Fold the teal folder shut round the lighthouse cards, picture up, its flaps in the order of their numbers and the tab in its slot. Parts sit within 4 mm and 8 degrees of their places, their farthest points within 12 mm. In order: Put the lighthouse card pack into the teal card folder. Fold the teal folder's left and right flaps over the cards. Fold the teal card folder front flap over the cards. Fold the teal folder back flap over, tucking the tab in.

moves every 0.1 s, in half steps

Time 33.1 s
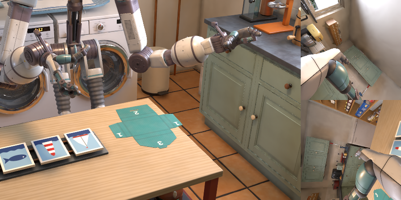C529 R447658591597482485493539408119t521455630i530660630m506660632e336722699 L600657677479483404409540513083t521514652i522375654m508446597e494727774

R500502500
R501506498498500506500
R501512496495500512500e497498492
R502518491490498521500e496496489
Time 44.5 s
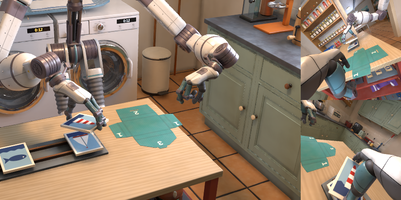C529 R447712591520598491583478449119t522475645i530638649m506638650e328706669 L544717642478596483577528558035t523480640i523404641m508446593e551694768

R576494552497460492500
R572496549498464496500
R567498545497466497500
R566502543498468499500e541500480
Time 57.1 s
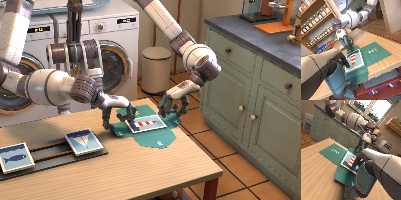C529 R477730616518598508589480540038t523517641i523596641m508554593e351701653 L527729635483598489582520553036t522481640i523404641m508446593e545699760

R509492505t499506498 L493494496t501495498
R502498501t499506497 L500500500
R494504498 L507508504
R488516495t500505498 L515520507
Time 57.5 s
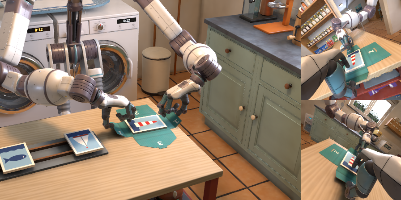C529 R476730616518598508589480540034t522522639i523596641m508554593e350701653 L527730635483598489582520553032t523478639i523404641m508446593e546699760

R485524493 L518526507
R488518495t500501499 L512518505t501500500
Rt501498500 Lt500502501
Rt501497501 L502500501t500503501
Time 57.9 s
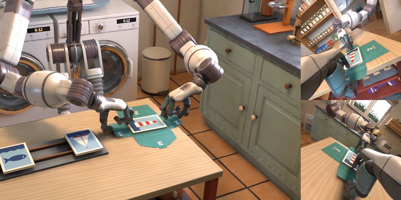C529 R474733615519598509589479540033t523523638i523596641m508554593e349702654 L529732636482598489582521553033t523478639i523404641m508446593e546699761

R500502500t500497502
Rt500498501
hold
R502502501 L498498499
R506504502 L495496496
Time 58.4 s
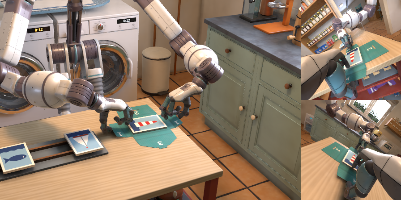C529 R474733615519598509589479540035t523520640i523596641m508554593e349702654 L529732636482598489582521553034t523480639i523404641m508446593e546699761

R510504503 L492496493
R512502505 L490498494
R512500505t499500500 L491500495
L494500498t499500500
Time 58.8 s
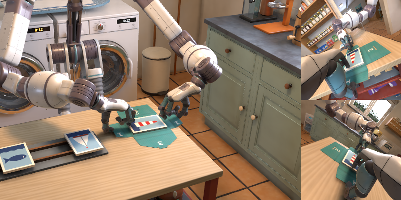C529 R476734615519598509589479540036t523519640i523596641m508554593e350702654 L528732635483598489582521553036t523481640i523404641m508446593e545699760

R503498503 L496500499
R503494503 L496498499t499498500
R507486504 L494494498t500498500
R512480505t500502499 L490486497t501497499
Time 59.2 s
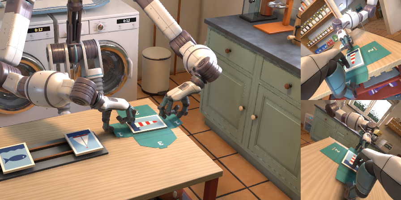C529 R476732616518598508589480540037t523518640i523596641m508554593e351702653 L527731635483598489582521553036t522482641i523404641m508446593e545699760

R515478507 L487480494t501497499
R519478509t500503499 L481480491t501496499
R522482511t500504499 L477484490
R526486512 L475488489t501497499
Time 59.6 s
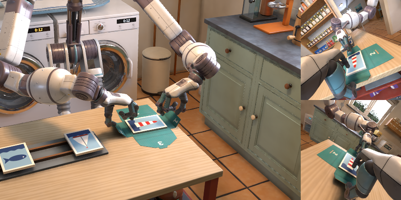C529 R479727617518598508589480540037t523519640i523596641m508554593e353701652 L525726634483598489582520553035t522480640i523404641m508446593e546699759

R525494511 L477494490t502497499
R521498510 L479498490
R515502507t501501500 L485500493t502499500
Rt501500501
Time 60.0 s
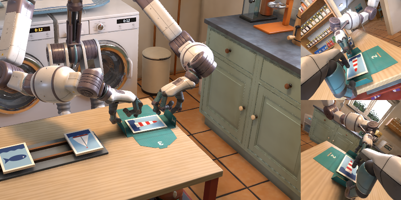C529 R483726619518598508589480540033t523522639i523596641m508554593e356701651 L521725632483598489582520553032t523478639i523404641m508446593e545699757

Rt501499501 Lt501501501
hold
Rt500499501 Lt501502501
Lt500501501
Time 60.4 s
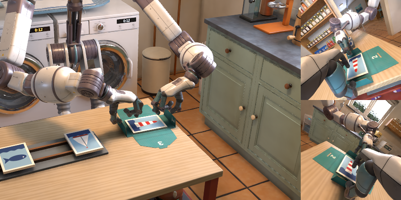C529 R483726619519598509589480540034t523521640i523596641m508554593e356701652 L521725632483598489582521553033t524479639i523404641m508446593e545699757

Rt500499500
R495500496t500499500 L506500502500502500500t500501500
R482500490 L519500509500504500500
R472502486 L531502513500504500500t500501500
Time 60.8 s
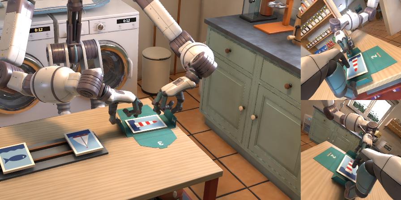C529 R482726618519598509589479540035t523520640i523596641m508554593e355701652 L522725633483598489583520552035t524480640i523404641m508446593e545699757

R468506485501500498500 L532506515499504502500
R471512488501500496500 L528512514497502503500t499500500
R477522490504500493500 L524522512498500506500
R485530495505500491500 L515530507495500509500
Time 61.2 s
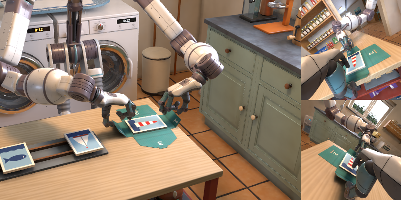C529 R476728616522597510588476540035t523520640i523596641m508554593e350702653 L528727636480597488583523550035t523480640i523404641m508446593e546698760

R500530500505500488500 L500528500494500510500
R515526507503500490500 L485522495495500509500
R526516512504500493500 L472512489496500507500
R532506515502500494500 L468506485496500505500
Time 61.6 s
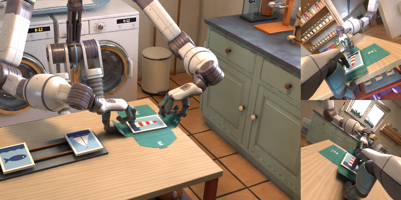C529 R478733617528595513587469539035t523520640i523596641m508554593e351705657 L526731635474595484581531549035t523480640i523404641m508446593e543701761

R532502515 L468504485497500503500
R526502512 L474502488
R519500509 L481502491
R510498506 L488498495t500499500
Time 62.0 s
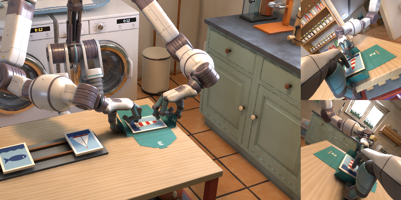C529 R484733619529595513586468539036t523519640i523596641m508554593e354706657 L520732632472595483581532549035t523481640i523404641m508446593e541703759

R509494505 L491494498
R509488505503500497500 L493488496497500503500
R510482503502500494500 L490482497498500506500
R512480505503500490500t500502499 L487478494495500509500
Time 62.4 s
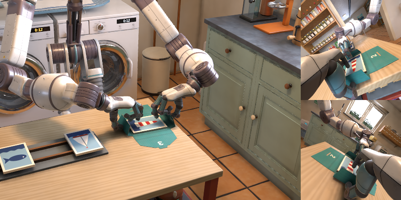C529 R485731620531594514586466539037t523518640i523596641m508554593e355706657 L519730632471594482581534549036t523481640i523404641m508446593e540703759

R515480507506500487500 L482480493492500512500t501498499e481514497
R516486509507500485500 L482488493491500513500
R516492509506500487500t499502500 L485492493494500513500t501498499
R515496507505500491500 L488496495495500509500
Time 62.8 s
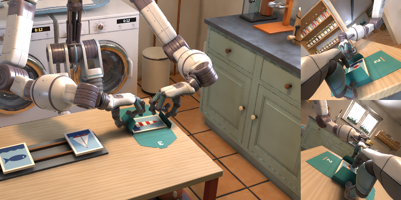C529 R488727621539590518582457537035t523520639i523596641m508554593e357708660 L515726630463590478578543546034t523480640i523404641m508446593e537706758

R510498503 L490498497t500499500
R504500501
R502500501500500497500
hold
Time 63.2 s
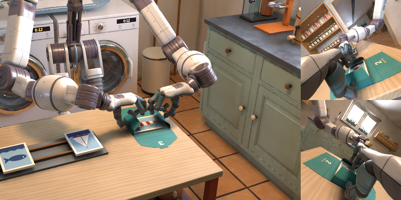C529 R490727622541589519581455537035t522520640i523596641m508554593e358708661 L514726630462589477577545546034t523480640i523404641m508446593e536707758

hold
R498500499t501500500 L503500500t500499500i500500501
R487500494t500496506i499503506 L513500506t499503506i499497506
R475498489t499492511i498507512 L526500512t498508511i498493512
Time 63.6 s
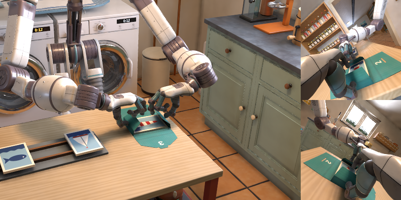C529 R489727621542589519581454537036t523519641i523597643m508554593e357708661 L515726630462589477577545546035t523480641i523403643m508446593e536706758

R472498486t499492513i499506511 L528498514t498508513i499495511
R479498490t496492508i499509507 L522498508t499507508i500491507
R486498498499498502500t500494503i500507502 L513496500502500501500t500508503i500490502
R490498505497496503500t501496500 L505496494503502500500t503508500i500490501
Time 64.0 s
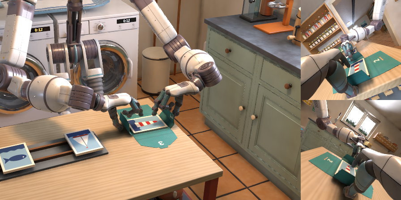C529 R484726620541589518581455537053t520509654i521608655m508554593e354708660 L520725632462589477577545546052t521491653i522391654m508446593e538705760

R491496513493494505500 L503496487508506497500t503508500
R490494521490490505500t500498500 L504496483511508494500t500505500
R488492526486486507500 L507490477514510493500t498503500
R488492532483482507500 L507492474515512492500
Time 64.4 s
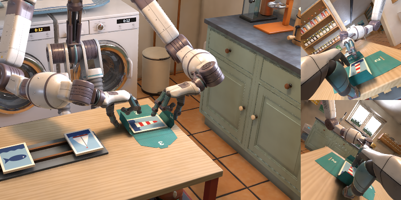C529 R482725623537592515580460545057t521506653i521610654m508554593e352706659 L521724629463592485580539545062t523499653i521386655m508446593e541702752

R487492539482480508500 L506490468519514490500t499500500
R484492539482480508500 L506492468519516490500
R489494525489488506500 L504492477514510493500
R495498509
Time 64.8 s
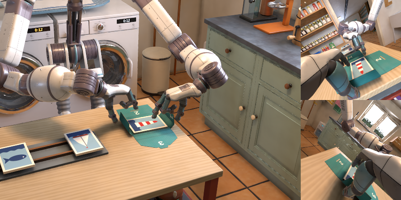C529 R479724630531595507575471559057t521506653i521610654m508554593e349704657 L522723623468595499586529541063t522499653i521386655m508446593e543695738

R500500503500498500500
hold
hold
R509500502 L493500496
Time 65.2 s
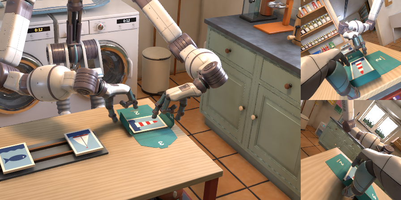C529 R479724630531595508575471560057t521505653i521610654m508554593e349704657 L522723624469595500586529541063t522499653i521386655m508446593e544695738

R519496506 L484498491
R525494511 L478494489
R526492512 L475490489500500497500
R526492512499500502500 L472492489
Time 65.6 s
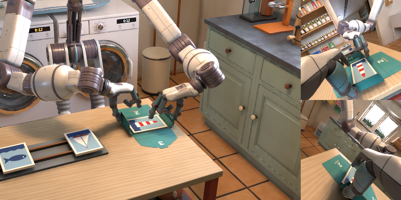C529 R484723632531595508575471560057t521505653i521610654m508554593e353705656 L518722622469595500587528541063t522499653i521386655m508446593e542696737

R528490511 L471494488501502496500
R529494512499500502500 L469498487504502493500
R531498513497500503500 L468500485505502488500
R529502515496500505500t500501499 L466506487506502487500
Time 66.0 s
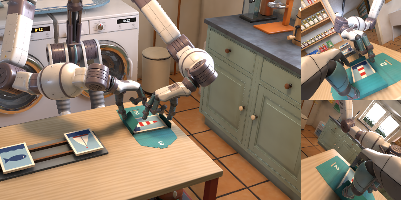C529 R489722635529596507575473560057t521505653i521610654m508554593e358704655 L512721619475597502589522541063t522499653i521386655m508446593e541696733

R529502515496500505500 L466510487506502484500
R525506514496500505500 L468514488509502481500
R521510510496500505500t501501500 L474518491508502478500
R509512505497502503500 L484520494509502481500
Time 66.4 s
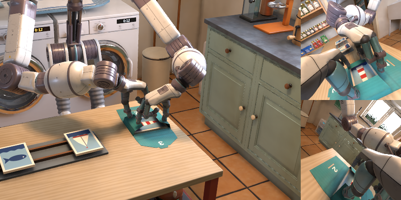C529 R494723637525597504576478561057t521505653i521610654m508554593e363704654 L506724617488599508591508540063t522499653i521386655m508446593e540694728

R500512500497502503500 L494516498506502484500
Rt500501501 L500510500t499499500
hold
hold
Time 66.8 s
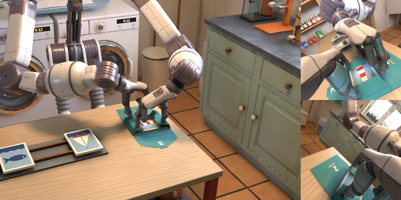C529 R494724637524597502577480560055t521508653i521610654m508554593e363704654 L506726617495599511592500540062t521498653i521386655m508446593e540693726

Rt500499500
Rt501500500i500497500
R499492502500502500500t500504500i500494500
R498482506500504500500t500505498i500491494
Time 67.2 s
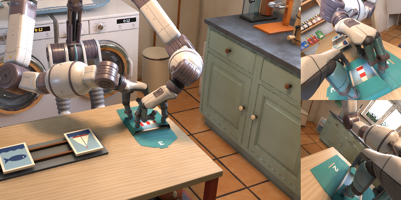C529 R494724637524597502578480560053t521508654i521607654m508554593e363704654 L506726617495599511592500540062t521498653i521386655m508446593e540693727

R495478509501508498500t501509491i502490488
R495480509503512500500t502509488i501495492 Lt500501500
R494484510503516500500t500503494i501497493
R494486510503520500500t499500498 L500502500
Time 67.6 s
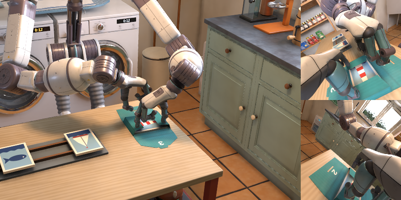C529 R493720639524597502582479553037t523519643i523598644m508554593e360705656 L506726617495599511592501540062t521499653i522385655m508446593e540693727

R490488512503526500500t500502496i500499500e477518530 L500504500
R485488514503532500500t501506495i500498502m500500498e473522535 L500506500
R484490515503536500500t500501498i500500499m501500500e470524540 L499508502
R483492517503540500500t500499501i500499499 L499510502
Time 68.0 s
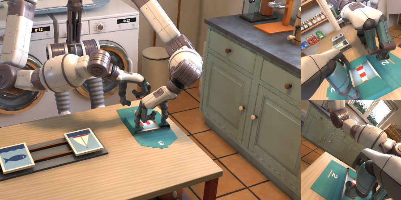C529 R490718642524597499592478534033t523522640i523595643m508555592e355709662 L506727617495599511592501540062t521499653i521386655m508446593e540693727

R484490515503542500500t500501501i501497498m500500498 L500510500
R486494517503544500500t500499498i500501499m499500500 L500512500
R487496518503542500500i500501499 L500512500i499499499
R489498519503540500500t500498499
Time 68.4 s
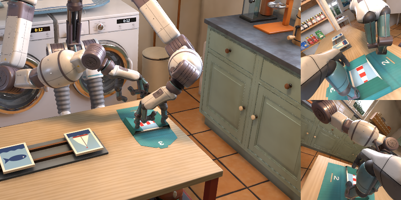C529 R487716645523597495597477504034t523520640i523596641m508554592e351715673 L505727617495599511592500540062t521499653i522386655m508446593e539693727

R493500520503538500500m500500501 L502512501
R496504520502538501500 L502512501502500501500t500500499
R499506523502538501500e523536575
R500508524502536501500 Li500499500
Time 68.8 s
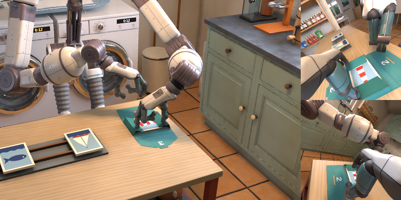C529 R486716649521597491595477477036t523519640i523596641m508554593e353721686 L506727617495599511592500540062t521499653i521385654m508446593e540693726

R503510527502536501500
R505512528502538501500 Lt500500501i500499501
R506514529502538501500e526520568
R508516531502536501500e516512546
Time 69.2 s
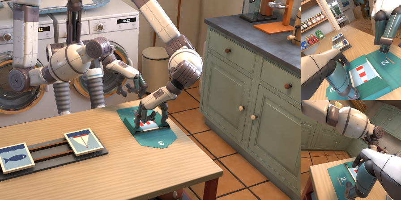C529 R486719655518598488585478452036t523519640i523596641m508554593e359727702 L506727617495599511592500540062t521498653i521386655m508446593e540693726

R511518530502536501500e514508530
R511522530502536501500e515506526 Lt501502500
R508514518500524500500e513504516
R505504507500510500500e506502505
